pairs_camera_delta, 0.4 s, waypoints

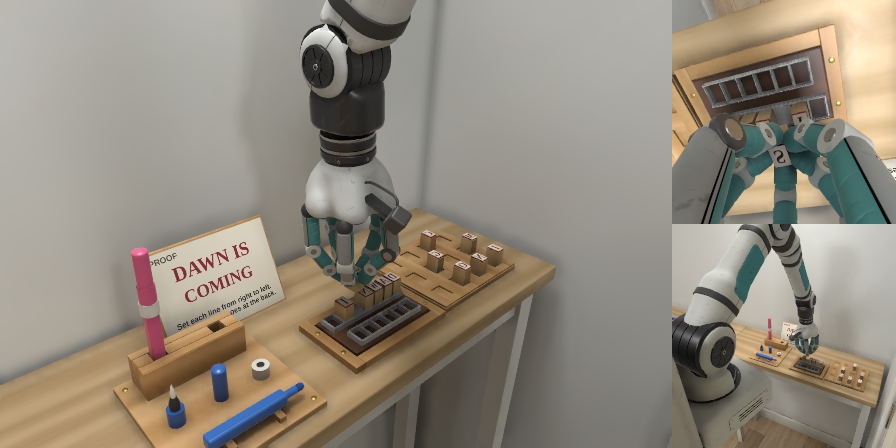R 20 56 642, 4 86 50, -89 -20 42, 12, tips 0 -15 146, 11 -3 145, 7 9 145, -8 14 146, -15 -5 146. Base. Camera 420, 1 -89 -45

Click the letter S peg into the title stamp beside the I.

position x=-26 y=+18 z=-19 rotation rx=-0.4 ry=+1.2 rz=+1.0 grip=-12 thumb thumb_x=+0 thumb_y=+16 thumb_z=-10 index index_x=-16 index_y=+5 index_z=-11 middle middle_x=-12 middle_y=-13 middle_z=-11 ring ring_x=+13 ring_y=-23 ring_z=-17 little little_x=+20 little_y=+6 little_z=-13 | base forward=+0 left=+0 turn_left=+0.0
